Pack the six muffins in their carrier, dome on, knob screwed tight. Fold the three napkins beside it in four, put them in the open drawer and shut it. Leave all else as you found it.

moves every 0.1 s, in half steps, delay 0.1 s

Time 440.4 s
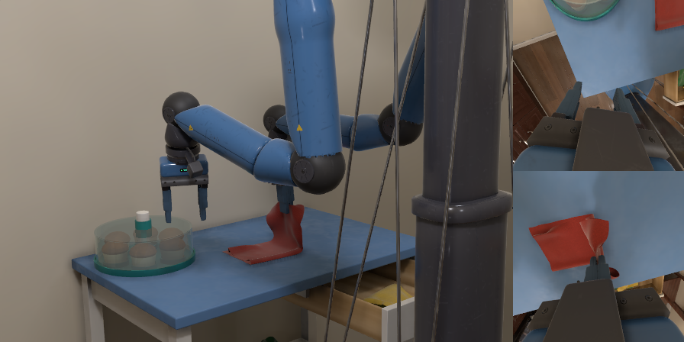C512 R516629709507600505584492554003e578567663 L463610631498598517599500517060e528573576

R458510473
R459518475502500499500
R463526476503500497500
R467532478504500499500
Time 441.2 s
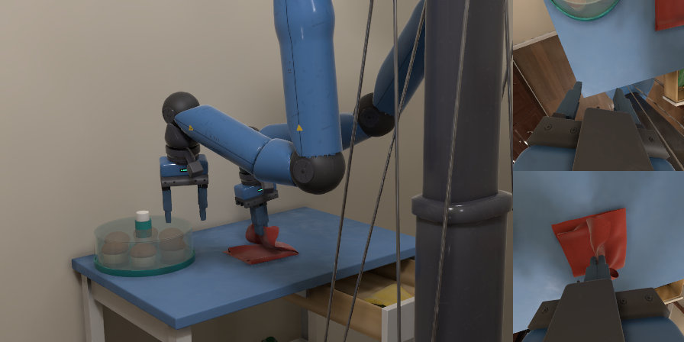C512 R501641700510599509584486553003e565561663 L463610631498598517599499517060e528573576

R488518492501500502500
hold
hold
hold
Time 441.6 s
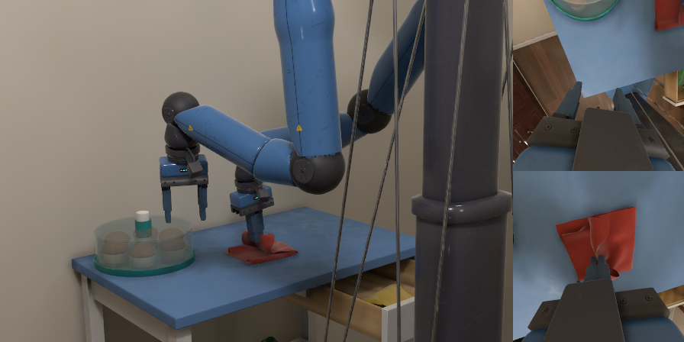C512 R499643699510599510584486553003e563560663 L463610631498598517599499517060e528573576

hold
R500500500
R497506497
R489516491503500500500
R487520488
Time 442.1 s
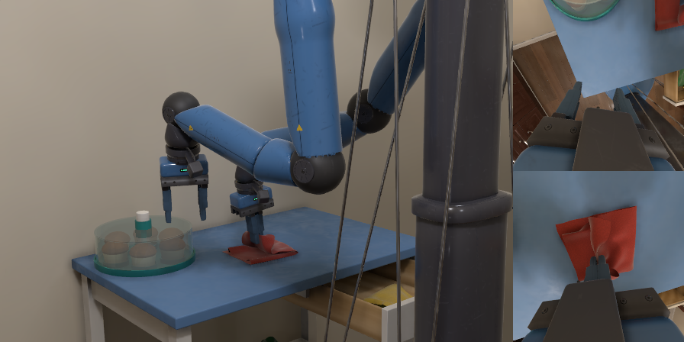C512 R498645698510599511584486553003e562559663 L463610631498598517599499517060e528573576

R491518489501500502500
R493512492501500502500
hold
hold
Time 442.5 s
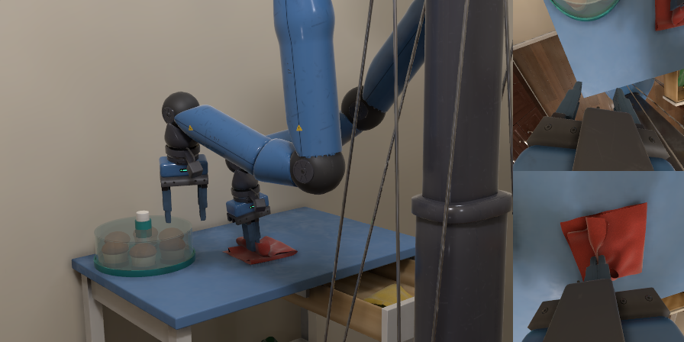C512 R497648696509599512584486553003e560558663 L463610631498598517599499517060e528573576

hold
hold
hold
R500500500500500500517
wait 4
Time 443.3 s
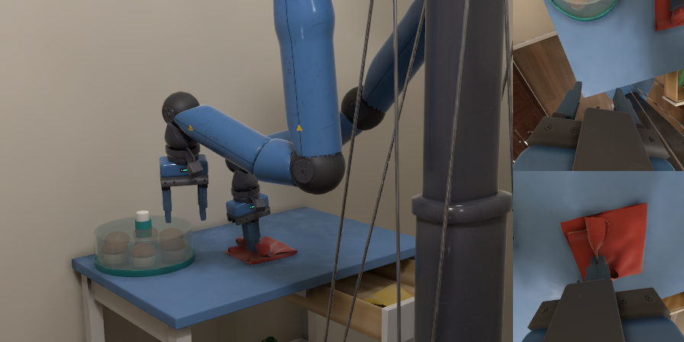C512 R497648696509599512584486553003e560558663 L463610631498598517599499517060e528573576

hold
hold
hold
hold
R495500494500500503500
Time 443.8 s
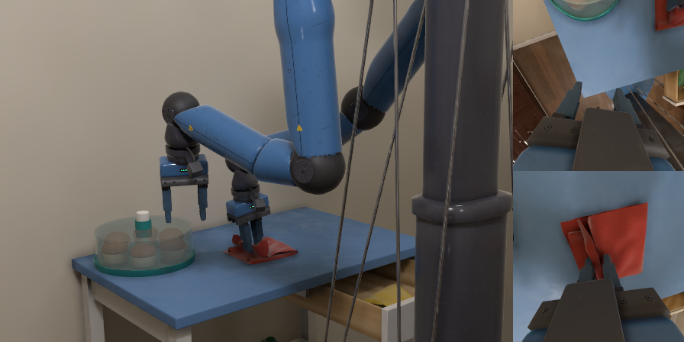C512 R497648696509599512584486553020e560558663 L463610631498598517599499517060e528573576

R487500488500500506500
R477500483497500508500
R470502478495500510500
R469502474496498511500
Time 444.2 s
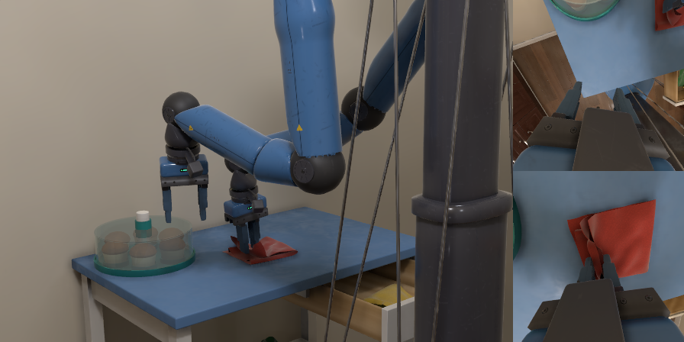C512 R493648693504599510584491553020e559558662 L463610631498598517599499517060e528573576

R469500474498498513500
R476492478496500511500
R483478483
R491472489498500504500
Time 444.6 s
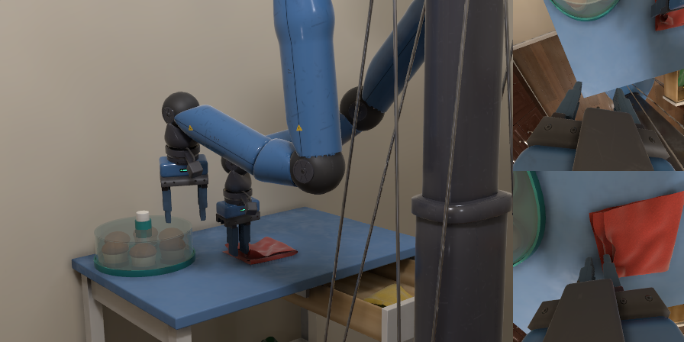C512 R487647688496600508584499554020e560558660 L463610631498598517599499517060e528573576

R496470495
R500474497
R500480497
R500490497
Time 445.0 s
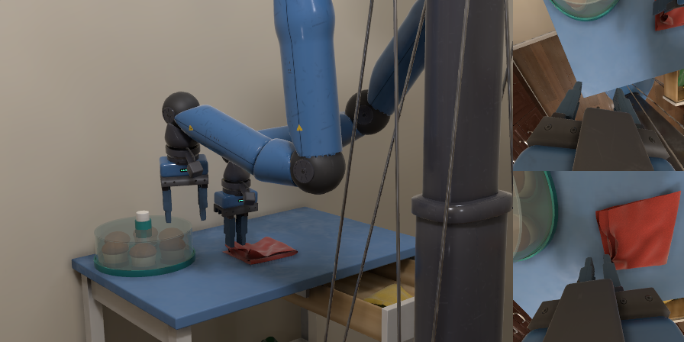C512 R486641687495600507584501554020e562560659 L463610631498598517599499517060e528573576

hold
hold
R504498502499490498525
R510498502499480498500
